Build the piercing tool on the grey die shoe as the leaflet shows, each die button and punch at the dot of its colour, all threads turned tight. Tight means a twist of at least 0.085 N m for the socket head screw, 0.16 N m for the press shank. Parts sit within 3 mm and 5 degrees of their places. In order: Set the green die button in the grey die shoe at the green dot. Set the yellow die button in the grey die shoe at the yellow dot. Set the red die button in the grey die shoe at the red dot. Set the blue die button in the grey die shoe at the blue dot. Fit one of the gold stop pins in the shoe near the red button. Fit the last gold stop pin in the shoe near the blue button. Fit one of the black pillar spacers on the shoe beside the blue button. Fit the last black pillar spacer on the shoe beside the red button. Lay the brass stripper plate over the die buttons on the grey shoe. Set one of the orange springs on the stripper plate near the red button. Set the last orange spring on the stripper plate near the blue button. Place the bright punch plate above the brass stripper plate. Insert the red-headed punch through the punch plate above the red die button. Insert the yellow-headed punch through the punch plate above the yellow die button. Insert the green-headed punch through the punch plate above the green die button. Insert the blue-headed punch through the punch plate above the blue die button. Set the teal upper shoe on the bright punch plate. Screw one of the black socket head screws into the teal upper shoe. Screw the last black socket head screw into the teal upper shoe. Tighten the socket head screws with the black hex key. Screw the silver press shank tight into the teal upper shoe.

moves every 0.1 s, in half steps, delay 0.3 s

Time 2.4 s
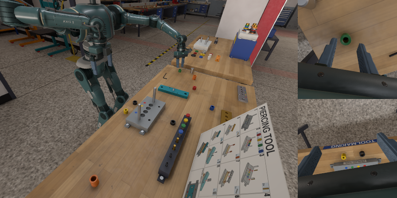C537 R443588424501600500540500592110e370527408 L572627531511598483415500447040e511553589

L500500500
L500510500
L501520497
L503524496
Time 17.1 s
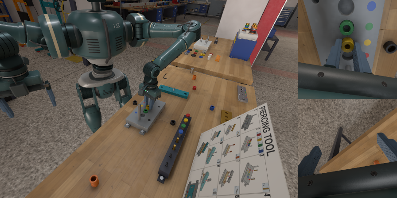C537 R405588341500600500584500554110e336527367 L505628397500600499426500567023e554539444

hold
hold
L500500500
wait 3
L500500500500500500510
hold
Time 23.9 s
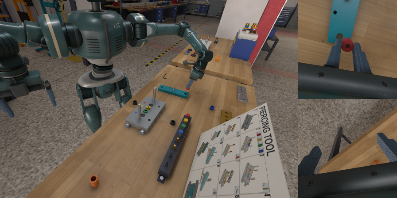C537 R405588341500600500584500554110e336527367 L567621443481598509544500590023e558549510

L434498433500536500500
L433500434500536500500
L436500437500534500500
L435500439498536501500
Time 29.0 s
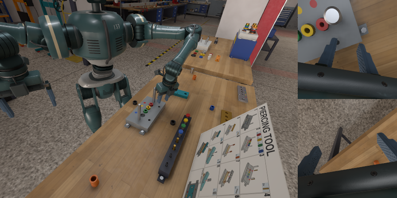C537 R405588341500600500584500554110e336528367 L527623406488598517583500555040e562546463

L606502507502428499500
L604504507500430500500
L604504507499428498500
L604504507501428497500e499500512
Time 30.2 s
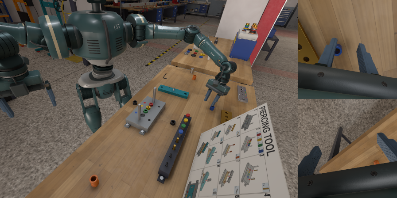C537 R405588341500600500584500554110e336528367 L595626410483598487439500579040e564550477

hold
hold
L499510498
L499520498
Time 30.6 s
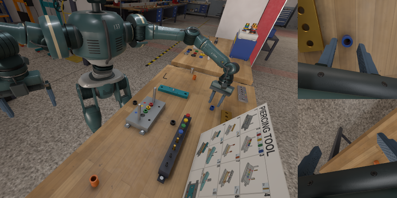C537 R405588341500600500584500554110e336528367 L601628411486598484426500567040e564551476

L499526498
L497522499
L497514499
hold
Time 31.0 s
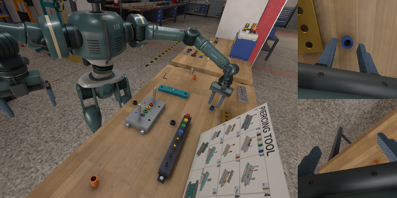C537 R405588341500600500584500554110e336528367 L601630410486598484426500567040e564552475

hold
L500500500502500499473
hold
hold
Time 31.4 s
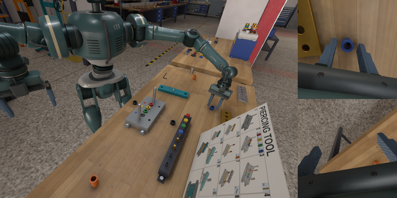C537 R405588341500600500584500554110e336528367 L601633410486598484426500567040e564554474

hold
hold
hold
hold
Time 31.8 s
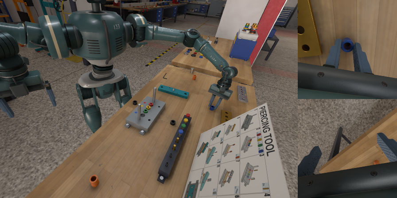C537 R405588341500600500584500554110e336528367 L601633410486598485426500567023e564554474

hold
L497480499
L492460498
L465452489
L434458483498500501500
L414468476
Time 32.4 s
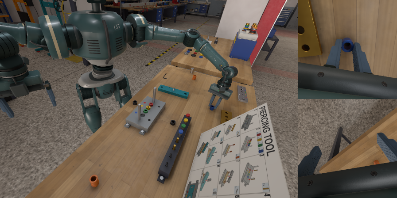C537 R405588341500600500584500554110e336528367 L600632410486598485426500567023e564553474

L403476473
L395484470e499480510
L396490472e499482498
L396494472e499486494
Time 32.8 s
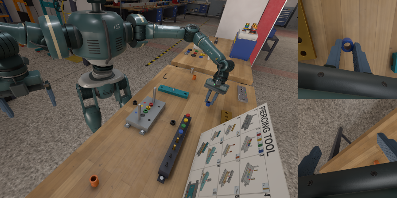C537 R405588341500600500584500554110e336528367 L588623407487598484426501567023e564548481

L396496472
L396496472
L396496472
L395498470500498500500
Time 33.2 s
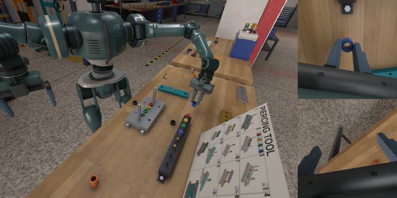C537 R405588341500600500584500554110e336528367 L565620401486598484426501567023e564544481

L395498470e494484446
L398498471
L398498471498500501500
L396500472
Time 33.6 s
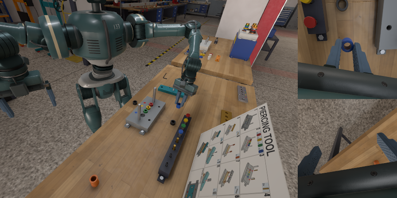C537 R405588341500600500584500554110e336528367 L542620395487598485426500567023e563543474

L396500472
L399500473e472488422
L406502473
L430512481
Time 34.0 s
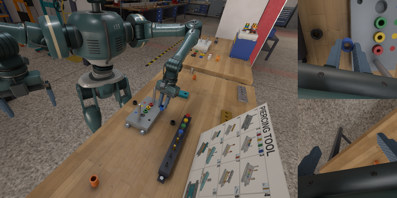C537 R405588341500600500584500554110e336528367 L520619389487598484426501567023e561540460

L456522490
L482516496
hold
L500500500
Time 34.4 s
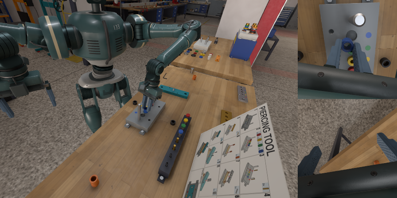C537 R405588341500600500584500554110e336528367 L500621384487598484426501567023e554539445

hold
hold
L500504500
L500510500
L499512498502500499500
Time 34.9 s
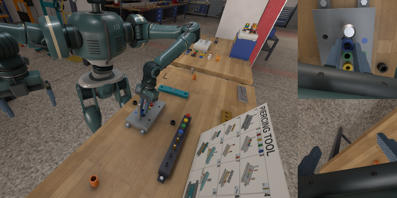C537 R405588341500600500584500554110e336528367 L498623383486598484426501567023e553540443

L499512498
L500512500
L503512501
L502510499
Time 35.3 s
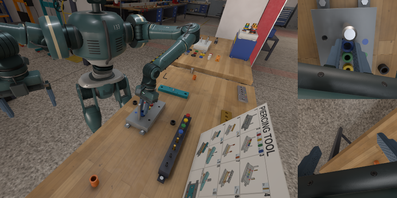C537 R405588341500600500584500554110e336528367 L498625383487598485426500567023e553541442

L500510500
L500512500
L500510500
L500506500
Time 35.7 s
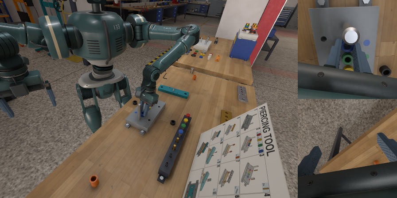C537 R405588341500600500584500554110e336528367 L498627383487598485426500567023e553543441

hold
hold
L500500500
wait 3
L500500500500500500510
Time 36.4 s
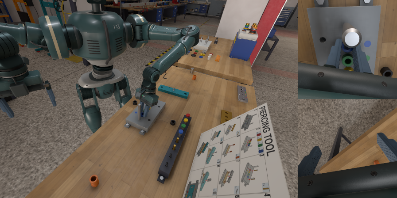C537 R405588341500600500584500554110e336528367 L498629383487598485426500567023e553544441

hold
hold
hold
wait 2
L504488498
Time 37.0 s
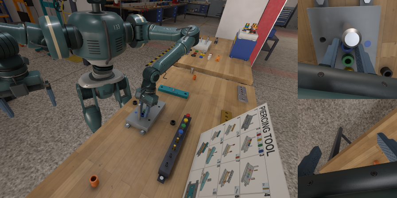C537 R405588341500600500584500554110e336528367 L498629383487598485426500567033e553544441

L510474493499498503500
L530466479496494505500
L551464464492492507500
L564462445489490508500
L569464431489488508500
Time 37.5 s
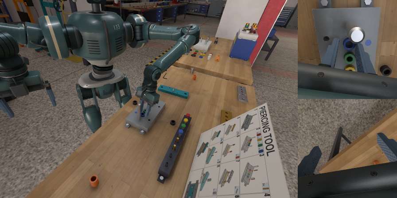C537 R405588341500600500584500554110e336528367 L499625382486598484425500566033e553543442

L567472418487488509500
L563480409487488509493e493512483
L555488404487488509500
L550494403486486508500
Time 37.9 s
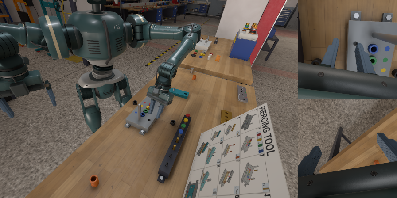C537 R405588341500600500584500554110e336528367 L513617369481595475420500560033e556543447

L551498400486486508500
L547502406488488507500
L536512428489490506500
L524518451490492503500
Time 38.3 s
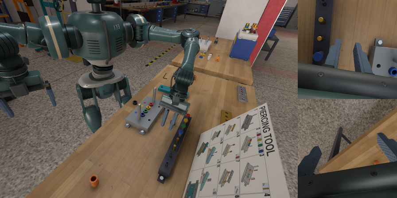C537 R405588341500600500584500554110e336528367 L525615348478591464414500552026e553547441

L510512476494494501500
L502504492
L499500498
hold
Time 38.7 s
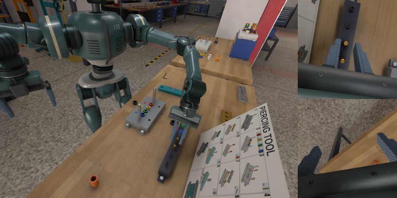C537 R405588341500600500584500554110e336528367 L532617334477587456411499546026e548555432

hold
hold
L498512501
L498526501
L498532501
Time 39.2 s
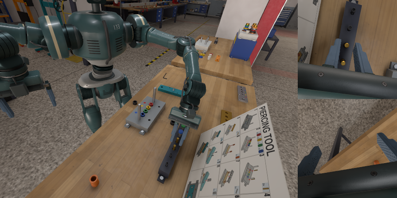C537 R405588341500600500584500554110e336528367 L532617334477587456411500545026e547555432

L498528501
L500518500
hold
L500500500
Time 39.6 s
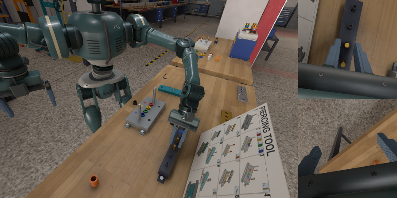C537 R405588341500600500584500554110e336528367 L531621334477587456411500545026e547557432

L498500501500500500474
hold
hold
hold
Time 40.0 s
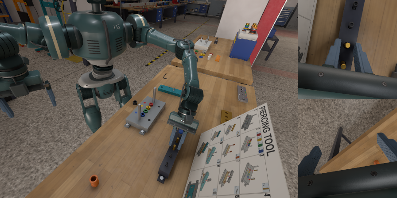C537 R405588341500600500584500554110e336528367 L531624334477587456411500545026e547558432

hold
hold
hold
hold
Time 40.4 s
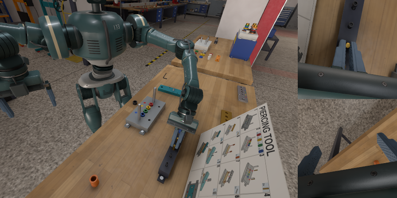C537 R405588341500600500584500554110e336528367 L531624334477587456411500545008e547558432

L500476500
L501452502499502498500
L499438512499506498500
L495442528500512500500
L487456559499520503500
L483474591501524502500e544476576
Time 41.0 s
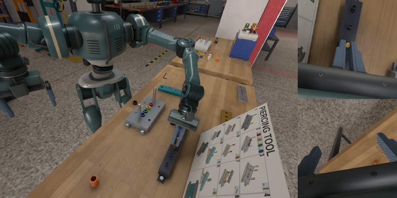C537 R405588341500600500584500554110e336528367 L531619334477587455411500546008e548555433

L481492608500524500500
L479502613500524500500
L479512613501524502500
L480516615501524502500
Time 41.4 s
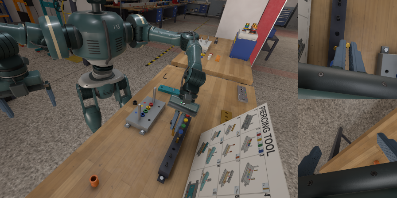C537 R405588341500600500584500554110e336528367 L529609346472586458418501557008e555550443

L480520615501522502500
L481520612503522501500e511502587
L481524612503522501500
L481524604500522500500
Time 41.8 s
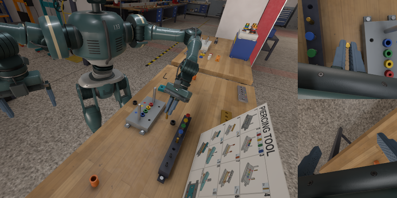C537 R405588341500600500584500554110e336528367 L525611371465586463429501570008e562550463

L485528581500518500500
L489526556501514502500
L496516527501508502500
hold
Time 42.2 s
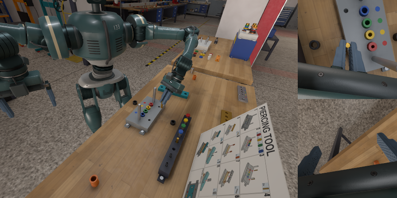C537 R405588341500600500584500554110e336528367 L522615394460586469440501580008e564551482

hold
hold
L500502500
L500508500502500499500
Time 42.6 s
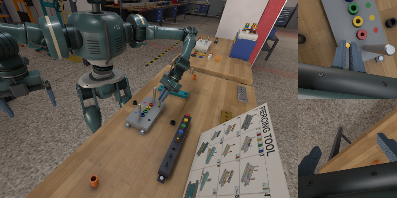C537 R405588341500600500584500554110e336528367 L521619402458586472446500584008e563553488

L498512501
L497512499
L500512500
L500512500
L500510500
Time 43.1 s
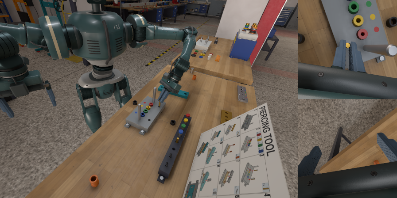C537 R405588341500600500584500554110e336528367 L520620402458587473446500584008e563553487

L500512500
L500512500
L500510500
L500510500
